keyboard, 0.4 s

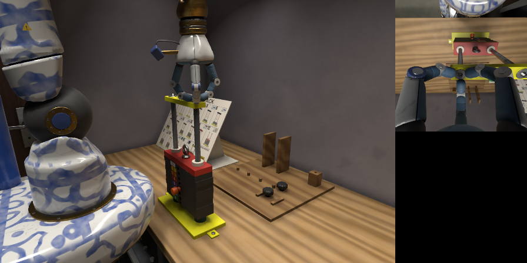R -7 100 594, 1 100 2, -4 -2 100, 18, tips 0 -19 131, 15 8 132, -14 8 132. Base. Camera 431, -1 28 96, 100 3 0

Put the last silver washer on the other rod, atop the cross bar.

> z10 thumb 0 -5 0 index 5 3 0 middle -5 4 0
